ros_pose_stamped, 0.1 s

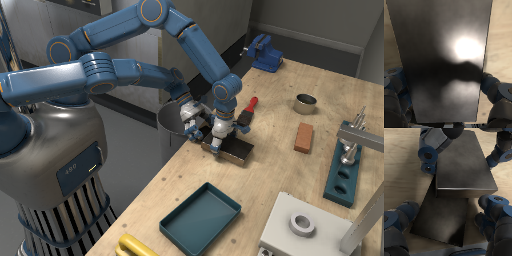R 484 320 925, 77 -18 -61, -14 -98 11, 78, tips 0 -51 116, 15 50 118, -15 50 118. L 574 282 935, 6 1 -100, -1 -100 -1, 84, tips 0 49 116, 16 -57 117, -15 -58 117. Camera 811 -446 1613, -34 69 -64, 87 49 6
right_pose: {position: {x: 0.4835, y: 0.3199, z: 0.9250}, orientation: {x: 0.897, y: -0.038, z: 0.432, w: 0.080}}
right_gripper: {position: 0.0775}
right_thumb: {thumb_x: 0.0000, thumb_y: -0.0506, thumb_z: 0.1162}
right_index: {index_x: 0.0153, index_y: 0.0496, index_z: 0.1176}
right_middle: {middle_x: -0.0152, middle_y: 0.0495, middle_z: 0.1176}
left_pose: {position: {x: 0.5735, y: 0.2819, z: 0.9347}, orientation: {x: -0.999, y: 0.007, z: -0.031, w: 0.005}}
left_gripper: {position: 0.0836}
left_thumb: {thumb_x: 0.0000, thumb_y: 0.0490, thumb_z: 0.1156}
left_index: {index_x: 0.0158, index_y: -0.0569, index_z: 0.1175}
left_middle: {middle_x: -0.0146, middle_y: -0.0576, middle_z: 0.1171}

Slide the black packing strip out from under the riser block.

right_pose: {position: {x: 0.4798, y: 0.3109, z: 0.9186}, orientation: {x: 0.899, y: -0.028, z: 0.430, w: 0.081}}
right_gripper: {position: 0.0808}
right_thumb: {thumb_x: 0.0000, thumb_y: -0.0531, thumb_z: 0.1163}
right_index: {index_x: 0.0153, index_y: 0.0509, index_z: 0.1175}
right_middle: {middle_x: -0.0155, middle_y: 0.0511, middle_z: 0.1175}
left_pose: {position: {x: 0.5730, y: 0.2817, z: 0.9342}, orientation: {x: -0.999, y: 0.004, z: -0.034, w: 0.032}}
left_gripper: {position: 0.0688}
left_thumb: {thumb_x: 0.0000, thumb_y: 0.0299, thumb_z: 0.1130}
left_index: {index_x: 0.0146, index_y: -0.0379, index_z: 0.1174}
left_middle: {middle_x: -0.0158, middle_y: -0.0381, middle_z: 0.1172}
